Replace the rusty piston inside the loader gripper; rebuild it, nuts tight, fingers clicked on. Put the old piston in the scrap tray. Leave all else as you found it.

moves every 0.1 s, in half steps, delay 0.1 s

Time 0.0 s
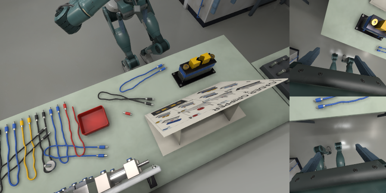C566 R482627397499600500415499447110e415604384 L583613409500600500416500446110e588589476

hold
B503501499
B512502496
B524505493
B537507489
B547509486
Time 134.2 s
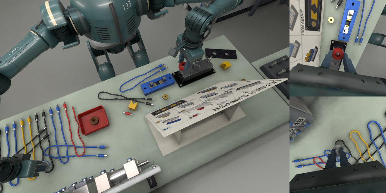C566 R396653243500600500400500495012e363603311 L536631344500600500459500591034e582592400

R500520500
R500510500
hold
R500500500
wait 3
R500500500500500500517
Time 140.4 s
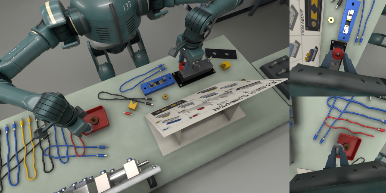C566 R438641281499600500425500567012e369599308 L536631344500600500459500591034e582592400

R575498564502540500500e553486479
R574498562502540500500e555486480
R567498557500536500500
R555498548500530500500
R532498528500518500500
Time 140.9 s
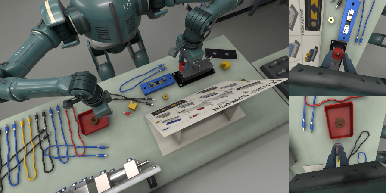C566 R457640297500600500453500588012e383596303 L536631344500600500459500591034e582592400

hold
hold
R500500500
hold
B500502500
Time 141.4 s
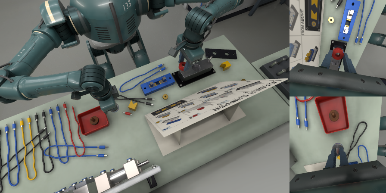C566 R461640301500600500460500592012e387596302 L536631344500600500459500591034e582592400

B500505500
B499510500
B499515500
B498520500
B498523500
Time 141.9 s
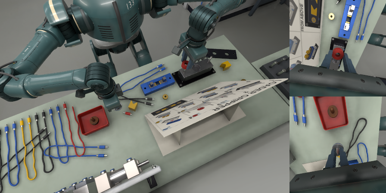C566 R465640303500600500460500591012e390596304 L540631346500600500459500591034e586592402

B498526500
B498529500
B498533501
B498535501
B498537500
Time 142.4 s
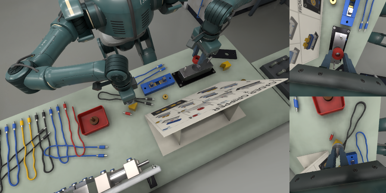C566 R481640311500600500459500591012e406596312 L556631354500600500459500591034e602592410

B497538500
B497540500
B497540501
B497540500
B497539500
